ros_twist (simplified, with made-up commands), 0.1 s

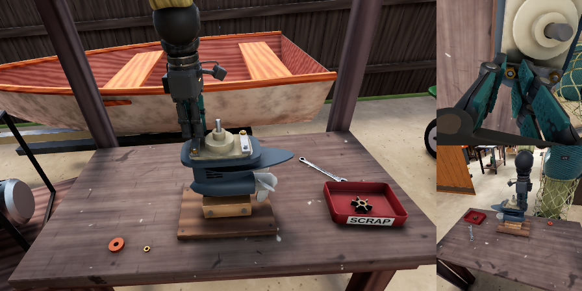R 715 -154 264, 0 -1 -100, -100 -5 0, 18. Base. Camera 236 -330 553, 80 20 -56, 20 -98 -7

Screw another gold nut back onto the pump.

twist: {linear: {x: 0.004, y: 0.002, z: 0.002}, angular: {x: 0.01, y: 0.00, z: 2.10}}
gripper: {position: 0.018}
cmd_vel: {linear: {x: 0.000, y: 0.000}, angular: {z: 0.00}}
